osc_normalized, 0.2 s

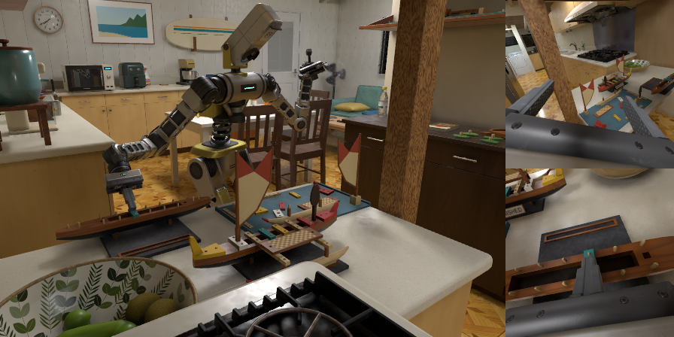R 143 -676 837, 73 -30 -61, -38 -92 0, 0. L 310 240 1210, 57 -82 -7, -77 -50 -38, 110. Base. Camera 1042 -1322 1276, -54 79 -29, 82 57 0

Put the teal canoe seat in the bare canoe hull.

[0.010, -0.004, 0.087, -0.006, -0.031, 0.000, 1.00, 0.000, 0.000, 0.000, 0.000, 0.000, 0.000, -1.00, 0.000, 0.000, 0.000]
